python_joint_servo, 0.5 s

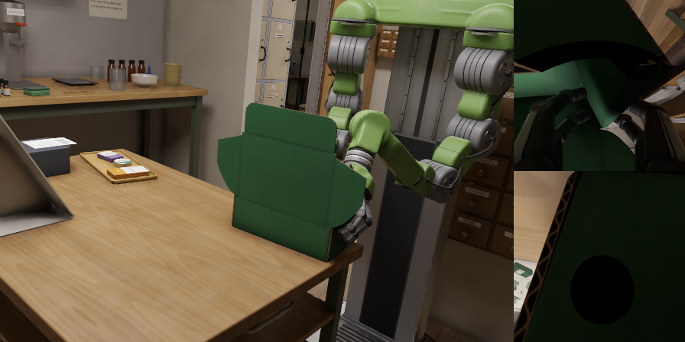R joints -20 -22 57 76 -2 -68 -60, 628 -81 895, 83 -2 -56, -9 98 -17, 4, tips 19 -14 145, 18 5 145, -18 0 144, -18 -19 146. L joints -17 -4 38 92 14 -108 -41, 606 128 907, 64 16 -75, -11 99 12, 31, tips 18 21 145, 18 -26 145, -18 -19 144, -18 20 144. Torso joints 649. Base. Camera 1355 527 1277, -74 -61 -30, -65 75 9
right.servo_j([-0.343, -0.392, 1.000, 1.323, -0.029, -1.190, -1.049])
right.gripper.move(0.004)
right.move_thumb(0.019, -0.014, 0.145)
right.move_index(0.018, 0.005, 0.145)
right.move_middle(-0.018, 0.000, 0.144)
right.move_ring(-0.018, -0.019, 0.146)
left.servo_j([-0.294, -0.076, 0.669, 1.599, 0.249, -1.877, -0.718])
left.gripper.move(0.031)
left.move_thumb(0.018, 0.021, 0.145)
left.move_index(0.018, -0.026, 0.145)
left.move_middle(-0.018, -0.019, 0.144)
left.move_ring(-0.018, 0.020, 0.144)
torso.move(0.649)
base.move(0.000, 0.000, 0.000)

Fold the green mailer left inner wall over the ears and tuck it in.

right.servo_j([-0.342, -0.393, 0.994, 1.325, -0.037, -1.176, -1.054])
right.gripper.move(0.000)
right.move_thumb(0.019, 0.004, 0.136)
right.move_index(0.018, -0.022, 0.128)
right.move_middle(-0.018, -0.022, 0.130)
right.move_ring(-0.018, 0.012, 0.130)
left.servo_j([-0.337, -0.200, 0.548, 1.752, -0.076, -1.464, -0.834])
left.gripper.move(0.010)
left.move_thumb(0.018, 0.014, 0.144)
left.move_index(0.018, -0.014, 0.143)
left.move_middle(-0.018, -0.011, 0.143)
left.move_ring(-0.018, 0.011, 0.143)
